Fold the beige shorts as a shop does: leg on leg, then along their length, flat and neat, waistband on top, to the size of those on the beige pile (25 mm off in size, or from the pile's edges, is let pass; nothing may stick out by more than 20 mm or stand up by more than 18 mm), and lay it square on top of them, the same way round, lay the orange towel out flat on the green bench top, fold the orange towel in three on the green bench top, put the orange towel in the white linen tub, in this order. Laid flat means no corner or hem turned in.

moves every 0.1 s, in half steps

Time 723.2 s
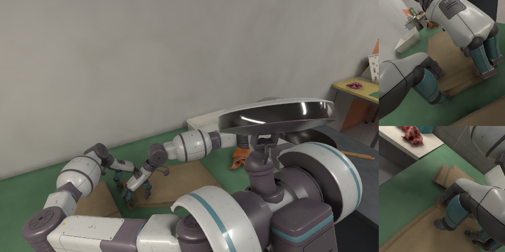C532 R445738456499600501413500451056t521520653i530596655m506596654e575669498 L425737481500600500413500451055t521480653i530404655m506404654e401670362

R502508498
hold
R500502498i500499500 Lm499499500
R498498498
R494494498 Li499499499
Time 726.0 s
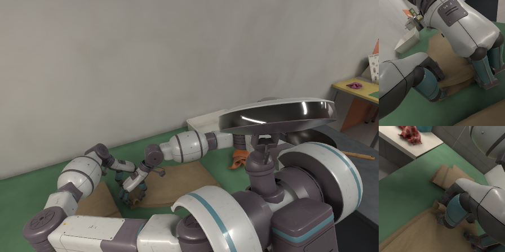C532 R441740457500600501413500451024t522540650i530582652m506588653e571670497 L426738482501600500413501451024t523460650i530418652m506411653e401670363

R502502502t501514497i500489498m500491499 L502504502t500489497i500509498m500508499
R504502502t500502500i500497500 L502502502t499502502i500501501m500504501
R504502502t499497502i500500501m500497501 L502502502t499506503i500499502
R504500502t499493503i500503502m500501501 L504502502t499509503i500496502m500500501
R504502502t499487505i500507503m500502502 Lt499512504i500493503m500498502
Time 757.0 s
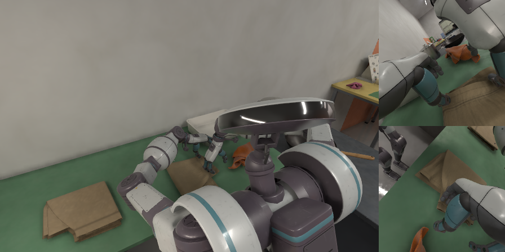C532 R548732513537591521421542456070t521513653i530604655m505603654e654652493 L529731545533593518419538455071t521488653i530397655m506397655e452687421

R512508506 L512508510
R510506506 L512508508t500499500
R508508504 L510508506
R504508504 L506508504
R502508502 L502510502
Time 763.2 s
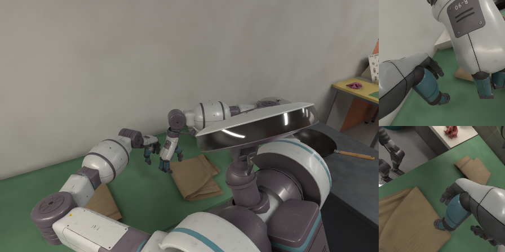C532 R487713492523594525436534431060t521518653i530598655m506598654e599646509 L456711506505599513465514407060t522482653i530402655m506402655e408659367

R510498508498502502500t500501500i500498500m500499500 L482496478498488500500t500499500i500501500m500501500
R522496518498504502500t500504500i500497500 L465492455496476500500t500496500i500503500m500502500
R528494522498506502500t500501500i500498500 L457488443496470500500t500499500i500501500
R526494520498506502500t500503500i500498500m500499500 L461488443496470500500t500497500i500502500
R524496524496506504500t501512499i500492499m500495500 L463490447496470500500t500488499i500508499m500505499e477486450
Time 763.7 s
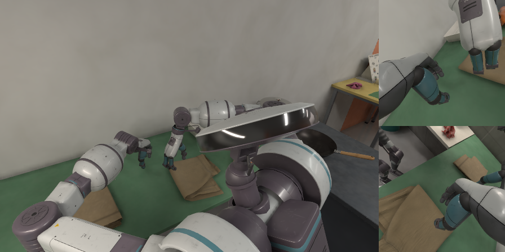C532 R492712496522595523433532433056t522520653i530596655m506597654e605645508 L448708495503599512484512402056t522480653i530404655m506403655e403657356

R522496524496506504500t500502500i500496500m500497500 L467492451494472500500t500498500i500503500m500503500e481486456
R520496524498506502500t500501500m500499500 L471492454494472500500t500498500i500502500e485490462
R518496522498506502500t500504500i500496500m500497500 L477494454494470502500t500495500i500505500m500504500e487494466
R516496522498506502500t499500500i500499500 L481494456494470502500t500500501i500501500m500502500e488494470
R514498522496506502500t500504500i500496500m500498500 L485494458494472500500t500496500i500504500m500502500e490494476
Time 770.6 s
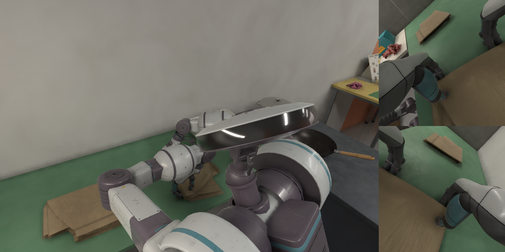C532 R481739519511599505409512460040t521528653i530588655m506589654e603656507 L499737472511599505591488540040t522472653i530412655m506411654e441666403

R500510500 Le502520496
Li500499500
L502510502
Rt500501500
Rt500502500i500499500m500499500 Lt500498500i500501500m500501500
Rt500504500i500498500 Lt500497500i500502500
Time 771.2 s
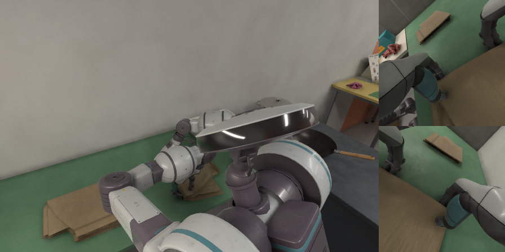C532 R481739519511599505409512460040t521527653i529587654m506588654e603657507 L499738472511599505591488540040t522472653i530412655m506411654e441668402

R504510502500500498500t501513498i500492499m500496499 L504510502500500498500t501489498i500507499m500503499
Rt502524494i500485497m500493498 Lt502478495i500515497m500507498
R504508504t503532490i500480494m500489497 L504510502t503469491i500520495m500510497
R502508504t503528491i500483495m500490498 L502508502500500498500t502472491i500517495m500510498
R502508502m500492498 L502508502t502479493i500515495m500508498
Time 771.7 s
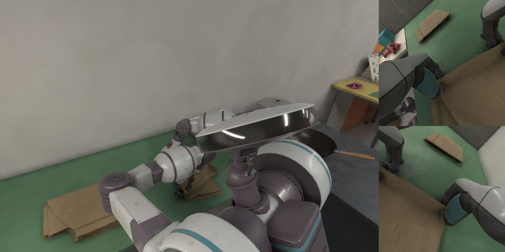C532 R481739519512599505409513460008t522548649i530574651m506578652e603657507 L500738473512599506591487540007t523450648i530425652m506422652e441669402

R504508502500500498500t502514495 L504508502t501487496i499512497m500506499
R506508504t502514495i500489497m500495499
Rt502513496 L506510504t501489497i499511497m500504500
R504510504t502515495i499488497m500494499 L506510504500500498500t501490497m500504500
R506510504 Lt501491497i500511497
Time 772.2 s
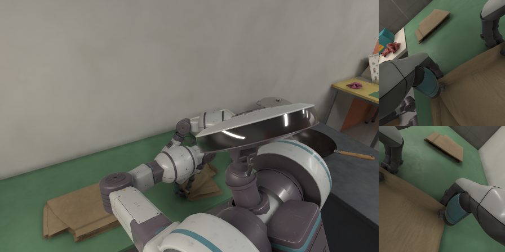C532 R482739519512599505409513460006t523548649i530573652m506576652e604656507 L501738473512599506590486540005t523450649i529425653m506424652e442669402

R506512504502500498500t502517494i499487496m501493498 L504510502t501488496i500513496m501505499
R506512504t502519493i500486495m501493498 L506510502t501487496i500514496m501505499
Rt502520493i500485495m500493498 L506510502500502498500t501483494i500516495m501507498
R506512506t502521492i500484495m500492498 L506512502t502481493i500518494m500508498
R506512506t502521492 L506512504t501480492i500519493
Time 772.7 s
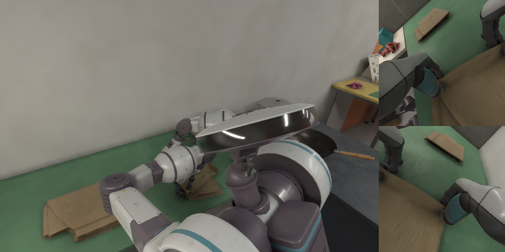C532 R483739519513599506409514460005t523548650i529573653m506575653e604656507 L501738473513599506591485540004t524450650i530425654m506425653e442669402

R508512504500500498500t502522491i500483494m501491497 Lt501479492i499520493m500508497
L506512504t501479491m500509496
R506512506t502523491i500482493m500491497e500494500 L506512502500500498500
R506514506500500498500 L506512502t501478491i500521492
R508514506 L506512502m501509497
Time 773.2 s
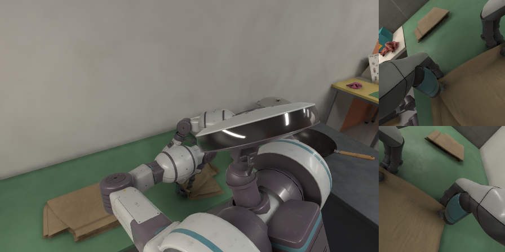C532 R483739520513599506410515460005t524548650i531572653m506574653e604655507 L502738473514599507590484540003t524450650i530425654m505426653e442669402

Rm501491496
Ri498482493 L506512504
Rt501524490 Li498522492
hold
hold
Lt501477490m500509496
Li500522491
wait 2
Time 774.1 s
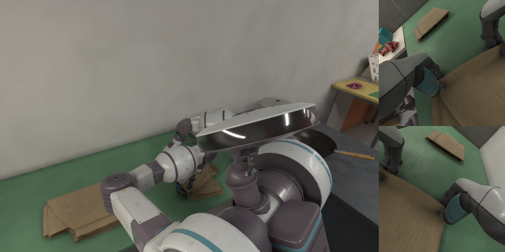C532 R484739520514599506410515460005t523548650i529573653m506574653e604655507 L503738474514599507590484540003t524450650i530426655m506427654e442669403

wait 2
R506496504498502502500 L504496502498500502500
R506480504498502504500 L504478502496500506500
R506466506498500506500m500491497 L504464502496502508500m501509496e508460520
R504458502496500508500i500481493 L502458500496502508500t501476490e506442524
R502454500496500508500m500491497 L502456498496500508500e504434522
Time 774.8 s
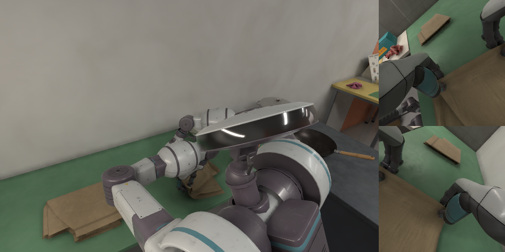C532 R485734521510599505409511460004t523548651i529573654m506574653e608653506 L503733474510599505591489539003t524450651i531427654m506427653e444662406

R502456500498502508500m500491496 L502456498496500506500m500509496e506436520
R502458502498502506500t502525490 L500456500496500506500e506436518
R502458500496500506500i499481492m500491496 L500458500496502506500e508440516
R502458500496500506500 L500458500496502506500e510442514
R502458502498502506500i499480492m501490496 L500456500496502506500e510442512
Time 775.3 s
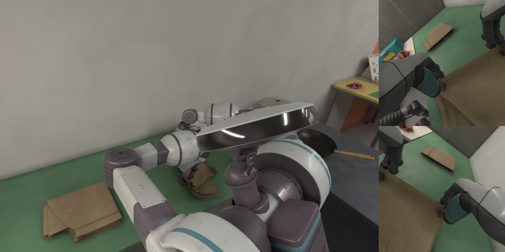C532 R485721520503600502408504460004t523548651i530572654m505573653e612650506 L503720474503600502592496539002t524450651i531427655m506428653e445646410

R502460500498502506500 L500458500496500506500e508446510
R502458500498500506500 L500458500498500506500e510448510
R500456502498500504500t502526489 L498456500498502506500e510446508
R500454500498502504500 L498454500498502504500e510444506
R498458498496502504500 L496456498498502504500e506446502
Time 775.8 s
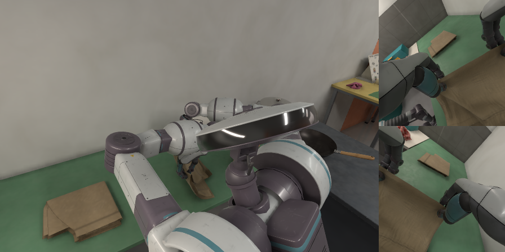C532 R485710520499600500408499462004t523548651i530572654m506573654e616647505 L502709474498600499592502538002t524450651i531427655m506428654e448632413

R496456500496502506500 L494454498498502504500i498522491e508446502
R494454500498502506500 L490454498496502504500e504446498
R494454500498502504500 L488454498496502504500e502450496
R492456498498502504500 L488456496498502504500e504450496
R490456498498502504500 L488456496498502504500e500452492
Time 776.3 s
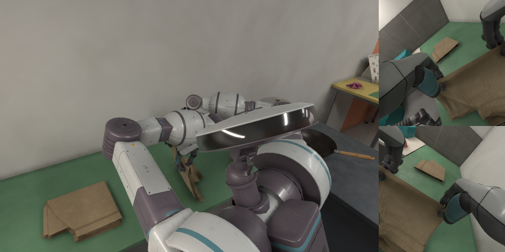C532 R483698520494600498407494463004t523548651i530573654m506573654e617645505 L500697473495600498593506536002t523450651i528427654m506428653e449618412

R490456496500504504500 L486456496498502504500e498454490
R490456496 L486458494498502504500e496454488
R490460494500504502500 L486460492500502502500e494460488
R490460494498504502500e500490500 L484460492500504502500e490462484
R490462494498504500500e494490502 L482462492e490466480
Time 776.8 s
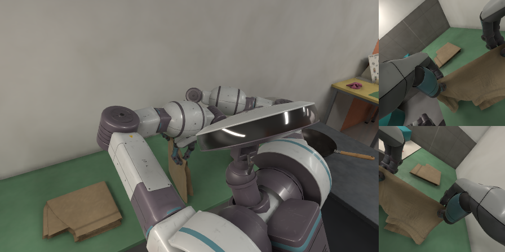C532 R480687519492600497406491466004t523548651i530573654m506573654e616642505 L496686471492600497594508534002t523450651i528427654m506428653e447606409

R490468492500504500500e492492504 L480466490498504500500
R488464492500506500500 L480466490500506500500
R488464492500508500500 L476466488500508500500
R488468490500508500500 L474466486500508500500
R488470490500508500500 L472468486500508500500
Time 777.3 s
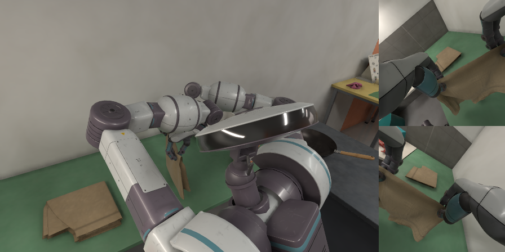C532 R477678517492600497405491472004t523548651i530573654m506573654e615640506 L490677468492600498596509528002t523450651i528427654m506428653e442600403

R486468490500510500500 L470470484500508500500
R486470488500510500500 L468472483498510500500
R486472486500510500500 L466472483498512500500e473470464
R486474488500510500500 L468474485500510500500e483456464
R490482492 L480482490e492464476
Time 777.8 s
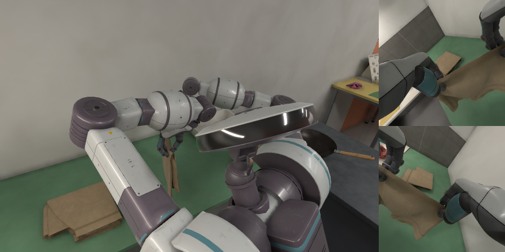C532 R474671514492600498402492480004t523548651i530572654m506573654e612638507 L482669464492600498598508519002t523450651i528427654m506428653e436592394

hold
R502500502500502502500 L500500500
R502502502
hold
hold
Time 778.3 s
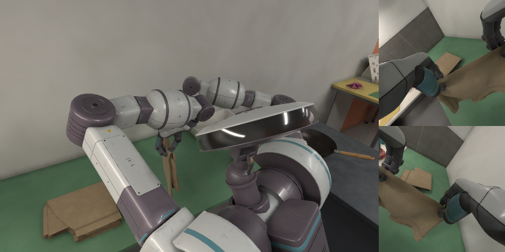C532 R473670513491600498402491482004t522548651i530572654m506573654e613637507 L481669464492600498598509519002t523450651i528427654m506428653e435591393

L500498498500502500500
hold
hold
hold
hold
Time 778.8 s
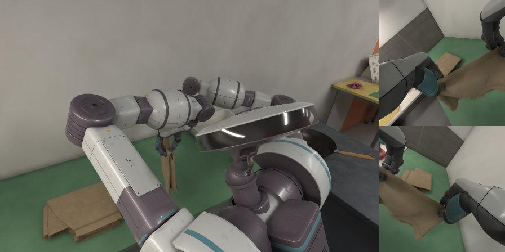C532 R473670513491600498402491482004t523548651i530572654m506573654e613637507 L481669464492600498598508518002t523450651i528426654m506428653e435591393

hold
hold
hold
hold
hold
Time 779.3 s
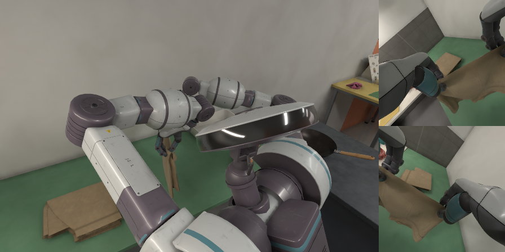C532 R473670513491600498402491482004t522548651i530572654m506573654e613637507 L481669464492600498598508518002t523450651i528426654m506428653e435591393

hold
hold
hold
hold
hold
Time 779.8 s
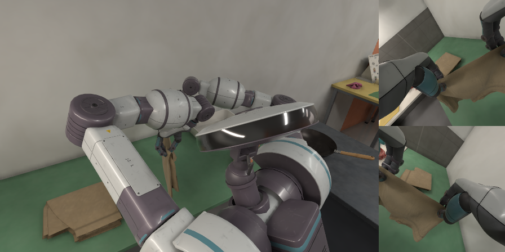C532 R473670513491600498402491482004t523548651i530572654m506573654e613637507 L481669464492600498598508518002t523450651i528426654m506428653e435591393

hold
hold
hold
hold
hold
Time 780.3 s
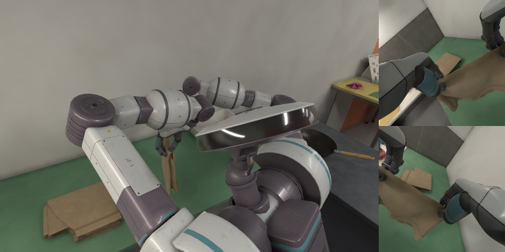C532 R473670513491600498402491482004t523548651i530572654m506573654e613637507 L481669464492600498598508518002t523450651i528426654m506428653e435591393

hold
R488498488500508498500 L476498486500508500500e486476474
R478498474500516498500 L450498471500516500500e465470447
R471496464502520498500 L435496461502518498500e449480433
R471498462502520500500 L435498461500518498500e445490431
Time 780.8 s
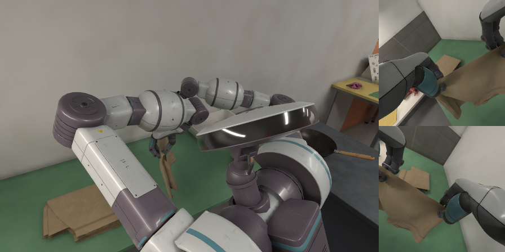C532 R470670509492600499401492491004t522548651i530572654m506573654e610637507 L473669459492600499599508509002t523450651i528426654m506428653e429587384

R473496464500520500500 L437496465500520498500
R477500468500518500500 L441498467500520500500
R477498468500518500500 L443498467500520500500
R477498464500520498500e474488506 L443498465500518498500
R475496462500520498500 L443498465500518498500
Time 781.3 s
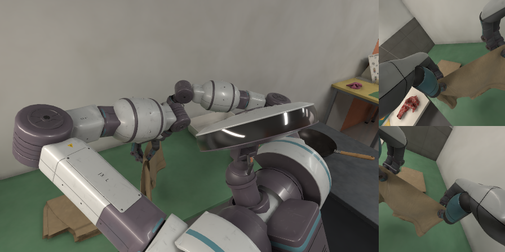C532 R463670500493600500401493508004t522548651i530572654m506573654e605635509 L457668450493600500599507492002t524450651i528426654m506428653e416586366

R475496460500518500500 L443498465500518498500e461498421
R477500460500518500500 L443498467500518498500
R477500462500518498500 L443498467500518500500
R477498460500518498500 L445498467500518500500
R475498460500520498500 L445500467500520498500e469512416
